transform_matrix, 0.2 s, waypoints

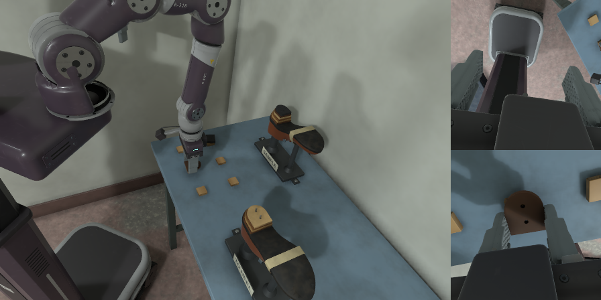R 276 -334 41, 0 0 -100, -74 -67 0, 42. L 349 -34 372, 0 0 -100, 0 -100 0, 94. Base. Camera -311 -615 730, 70 20 -69, 36 -93 9
right matrix: 0.669 -0.743 -0.003 0.276 -0.743 -0.669 0.000 -0.334 -0.002 0.002 -1.000 0.041; gripper: 0.042
left matrix: 1.000 0.000 -0.002 0.349 0.000 -1.000 0.002 -0.034 -0.002 -0.002 -1.000 0.372; gripper: 0.094
base: 0.000 0.000 0.000

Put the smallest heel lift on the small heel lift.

right matrix: 0.749 -0.662 -0.004 0.259 -0.662 -0.749 0.000 -0.358 -0.003 0.002 -1.000 0.081; gripper: 0.030
left matrix: 1.000 0.000 -0.001 0.349 0.000 -1.000 0.001 -0.034 -0.001 -0.001 -1.000 0.372
